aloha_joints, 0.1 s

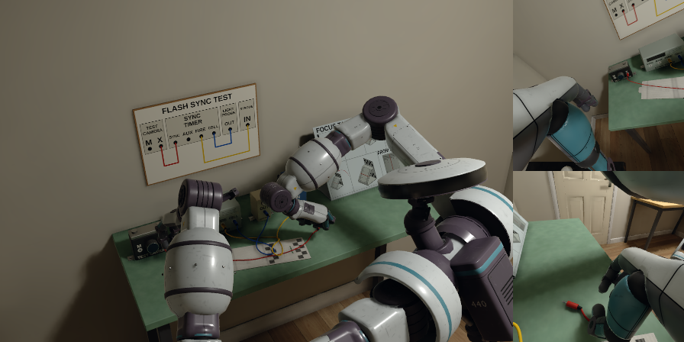R joints 147 24 -121 107 -67 109 52, 626 -162 58, 23 -40 -89, -86 -51 0, 11, tips 24 36 134, 26 81 135, 8 54 93. L joints 111 79 -36 120 85 -97 37, 592 424 325, 0 0 -100, -100 0 0, 119, tips 22 14 152, 30 -130 154, 6 -130 154. Torso joints 293. Base. Camera -294 1024 1162, 62 -61 -50, -72 -69 -6
[1.942, 1.385, -0.622, 2.102, 1.477, -1.697, 0.639, 1.00, 0.022, 0.014, 0.152, 0.030, -0.130, 0.154, 0.006, -0.130, 0.154, 2.564, 0.418, -2.106, 1.859, -1.162, 1.896, 0.914, 0.10, 0.024, 0.036, 0.134, 0.026, 0.081, 0.135, 0.008, 0.054, 0.093, 0.293, 0.000, 0.000, 0.000]

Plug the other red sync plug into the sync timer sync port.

[1.943, 1.384, -0.623, 2.102, 1.476, -1.698, 0.639, 1.00, 0.022, 0.014, 0.152, 0.030, -0.130, 0.154, 0.006, -0.130, 0.154, 2.560, 0.424, -2.111, 1.852, -1.167, 1.895, 0.911, 0.10, 0.024, 0.036, 0.134, 0.026, 0.081, 0.135, 0.008, 0.054, 0.092, 0.293, 0.000, 0.000, 0.000]
